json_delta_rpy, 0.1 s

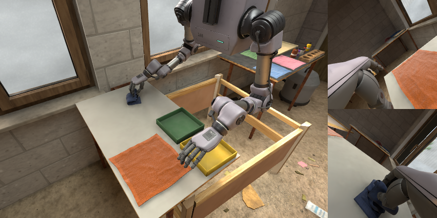R 325 -361 57, 28 -6 -96, 94 -17 29, 4, tips 17 43 121, 22 64 127, 5 61 127, -11 55 123, -29 54 110. L 459 284 158, 31 -5 -95, -94 12 -31, 96, tips 15 12 123, 26 -105 124, 5 -106 125, -16 -106 122, -40 -102 103. Base. Camera 827 564 759, -49 -61 -63, -78 63 0

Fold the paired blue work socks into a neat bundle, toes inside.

{"right": {"position": {"x": -2.3, "y": 1.9, "z": -1.0}, "grip": 0.00, "thumb": {"thumb_x": -4.0, "thumb_y": -27.0, "thumb_z": 15.0}, "index": {"index_x": 2.0, "index_y": 22.0, "index_z": 10.0}, "middle": {"middle_x": 0.0, "middle_y": 21.0, "middle_z": 6.0}, "ring": {"ring_x": -1.0, "ring_y": 13.0, "ring_z": 3.0}, "little": {"little_x": -2.0, "little_y": 13.0, "little_z": 1.0}}}
